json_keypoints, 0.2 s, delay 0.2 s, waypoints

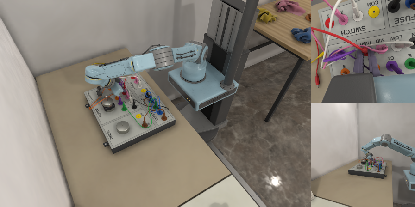R 534 1 78, -64 1 -77, 0 100 2, 10. Base. Camera 797 848 918, -32 -59 -74, -87 49 -2
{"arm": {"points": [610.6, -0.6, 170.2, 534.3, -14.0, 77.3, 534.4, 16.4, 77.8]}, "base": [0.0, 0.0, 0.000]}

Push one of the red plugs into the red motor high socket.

{"arm": {"points": [605.4, 0.0, 173.0, 536.0, -8.9, 75.0, 536.0, 11.1, 75.2]}, "base": [0.0, -0.3, -0.001]}
